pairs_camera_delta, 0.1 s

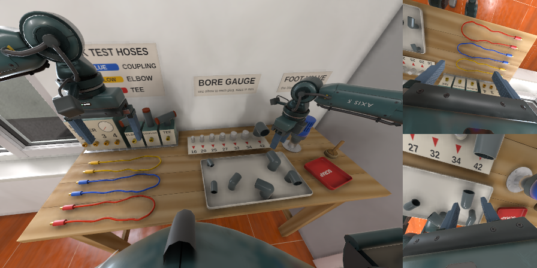R 295 32 514, 0 75 66, 83 -37 41, 50. L -225 7 346, 0 75 66, -99 7 -8, 110. Base. Camera 480, 0 -75 -66

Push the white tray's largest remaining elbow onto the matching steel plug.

R: position x=+2 y=+29 z=-6 rotation rx=-0.1 ry=+15.4 rz=+14.1 | L: position x=+0 y=+0 z=+0 | base forward=+0 left=+0 turn_left=+0.0
